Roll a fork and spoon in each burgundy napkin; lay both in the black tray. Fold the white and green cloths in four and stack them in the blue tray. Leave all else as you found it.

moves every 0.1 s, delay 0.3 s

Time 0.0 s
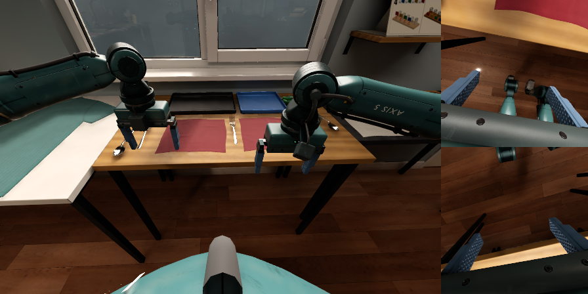C542 R537580319499600500400499501110e607537292 L453576337500600501600500498110e392533295 E501542

hold
E490499
E466497
E433493
E402490
E383488
E381488
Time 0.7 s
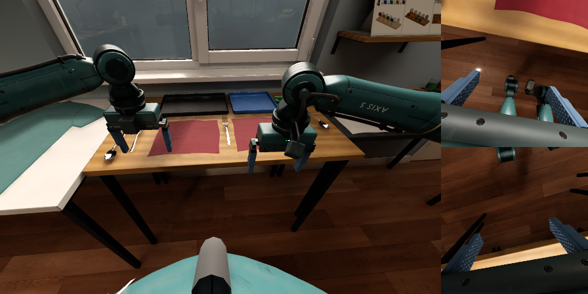C541 R526580323499600500401499489110e598537305 L440576331500600501599500511110e385533281 E493541

E396489
E427492
hold
hold
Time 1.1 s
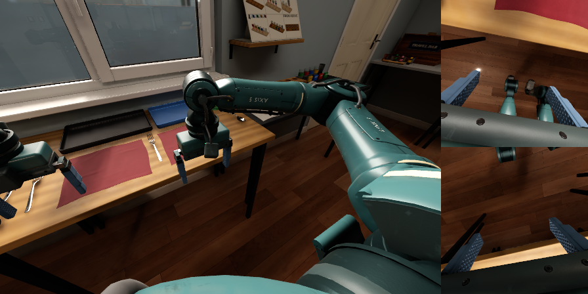C538 R478581324499600500418499443110e550538343 L399577290500600501582500557110e374534220 E465538

hold
hold
hold
hold
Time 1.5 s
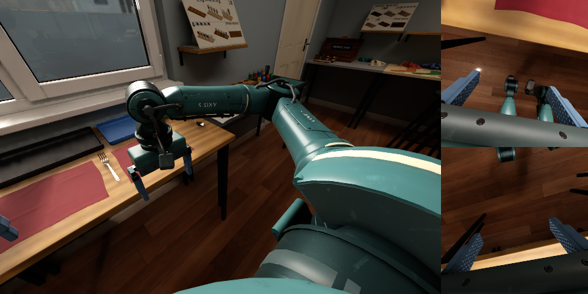C537 R465581320499600500427499432110e534538349 L391578276500600501574500568110e376534203 E457537

hold
E506500
E524500
E552500
E583500
E612500
E635500
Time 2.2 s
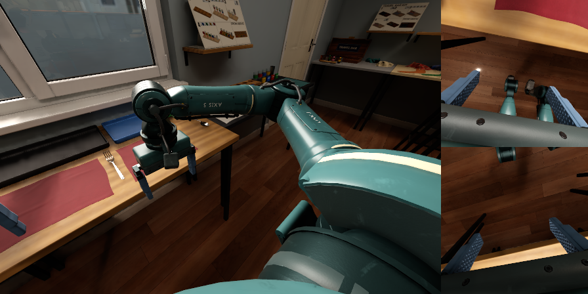C537 R473581323499600500421499439110e544538345 L396578285500600501579500561110e374534213 E462537

E651500
E659500
E657500
E647500
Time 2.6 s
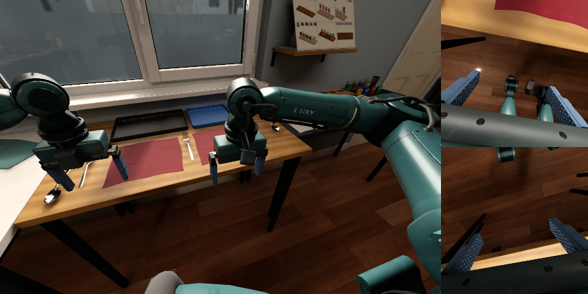C537 R526581322499600500401499489110e598538304 L440578330500600501599500511110e385534280 E493537

E629500
E604500
E573500
hold
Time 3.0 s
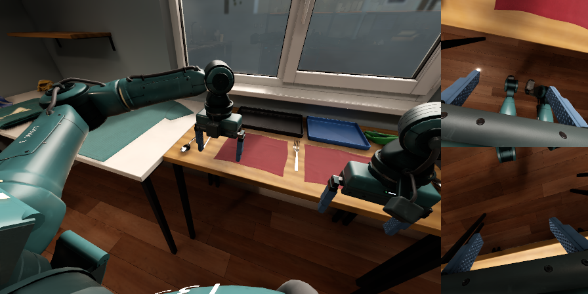C537 R577581286499600501415499552110e624538228 L515578345500600500585500448110e440534339 E531537

hold
hold
hold
hold
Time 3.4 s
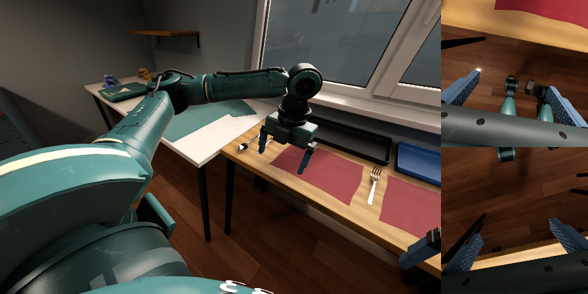C537 R589581265500600501430499571110e620538197 L543578337501600500570500428110e469534350 E545537

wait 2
E497500
E481500
E453500
E420500
E389500
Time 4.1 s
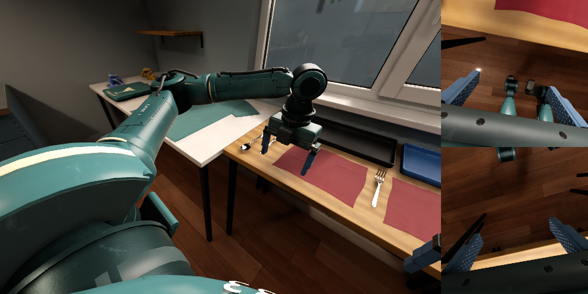C537 R589581266500600501429499570110e620538199 L541578338501600500571500429110e467534349 E544537

E367500
E354500
E352500
E362500
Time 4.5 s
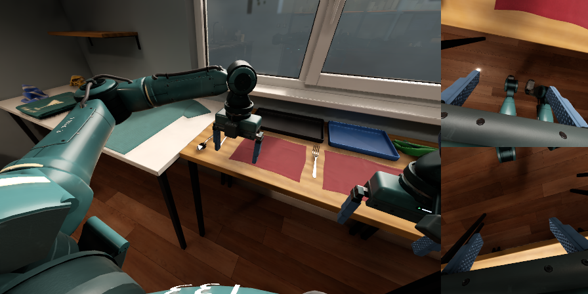C537 R565581300499600501406499535110e622538251 L492578346500600501594500465110e420534326 E520537

E382500
E411500
E446500
hold
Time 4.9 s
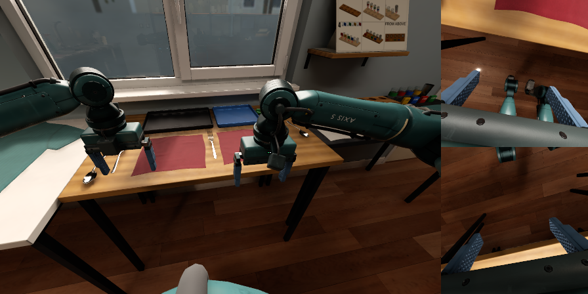C537 R506581326499600500405499469110e581538323 L421578317500600501595500530110e377534257 E482537

hold
hold
hold
hold
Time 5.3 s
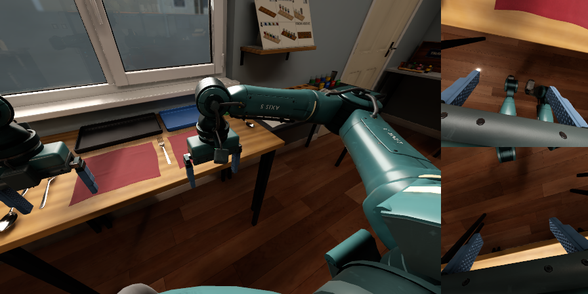C537 R494581326499600500410499457110e568538333 L410578306500600501591500542110e374534240 E474537

hold
E501501
E516503
E544508
E573512
E589515
E582514
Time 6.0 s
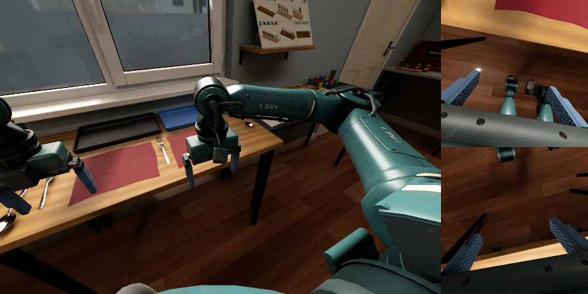C538 R497581326499600500408499460110e571538331 L413578309500600501592500540110e374534244 E476538

E556510
hold
hold
hold
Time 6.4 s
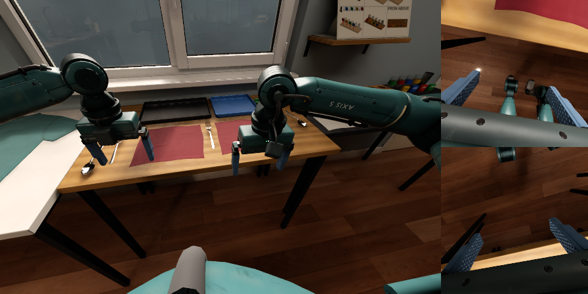C541 R530580321499600500400499494110e602537300 L445576334500600501600500506110e387533286 E496541

hold
hold
hold
hold
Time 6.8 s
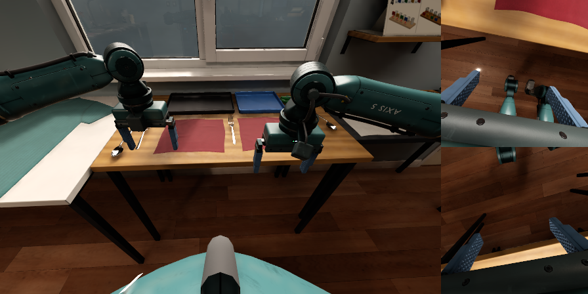C542 R536580319499600500400499500110e606537293 L452576337500600501600500499110e391533294 E500542

B505499500
B515498500
B527496500
B537494500
B546492500
B553491500
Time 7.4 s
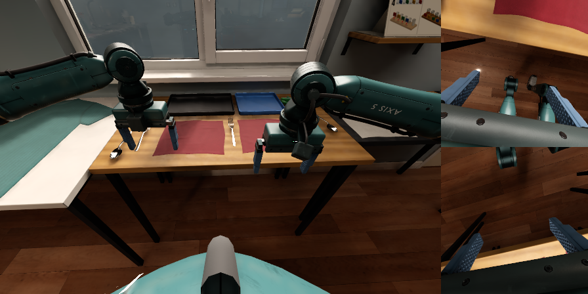C542 R536580319499600500400499500110e606537294 L452576337500600501600500499110e391533294 E500542

B559490500
B563490500
B564490500
B563490500
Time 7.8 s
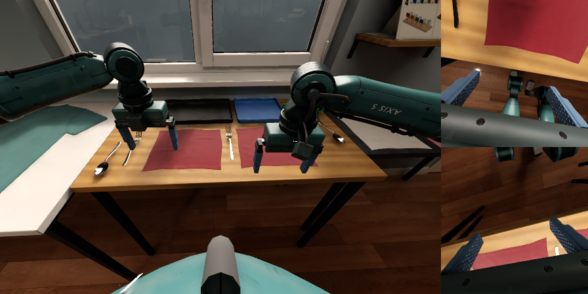C542 R536580319499600500400499500110e606537293 L452576337500600501600500499110e391533294 E500542

B560491500
B554491500
B548492500
B539494500
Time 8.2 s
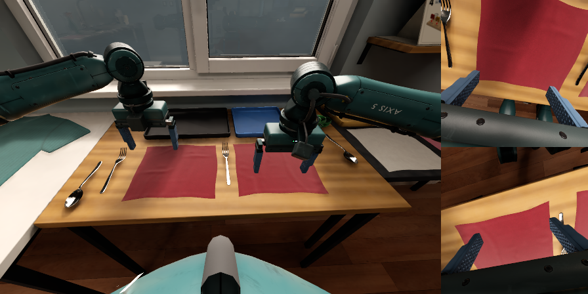C542 R536580319499600500400499500110e606537293 L452576337500600501600500499110e391533293 E500542

B530495500
B519497500
hold
hold
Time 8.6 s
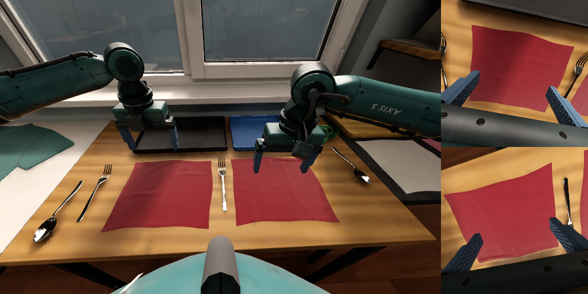C542 R536580319499600500400499500110e606537293 L452576337500600500600500499110e391532293 E500542

hold
hold
hold
hold
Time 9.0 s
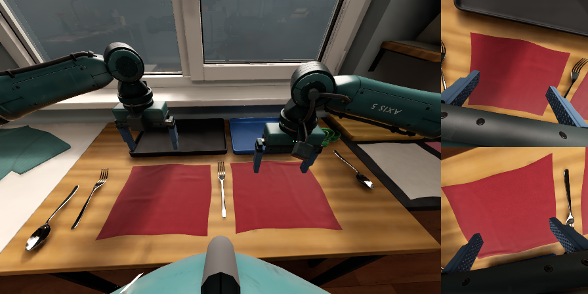C542 R536580319499600500400499500110e606537294 L452576337500600501600500499110e391533294 E500542

hold
E500505
E500521
E500537
E500541
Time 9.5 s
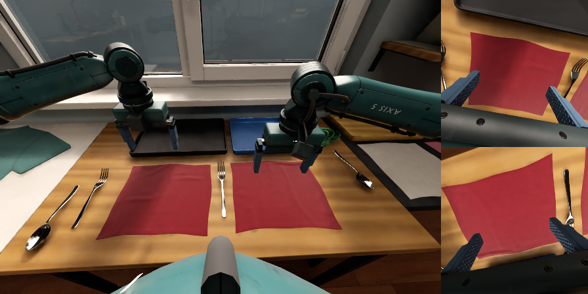C542 R536580319499600500400499500110e606537293 L452576337500600501600500499110e391532294 E500542

E500529
hold
hold
hold
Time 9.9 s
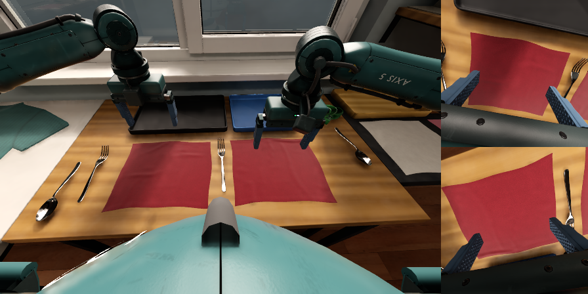C551 R536577321499600500400499500110e606534296 L452573339500600501600500499110e391530295 E500550

hold
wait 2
R496502501500500500460 L495502498500500500460
R491504502500500500460 L489504496500500500460
R486506502500499500460 L481507494500499500460
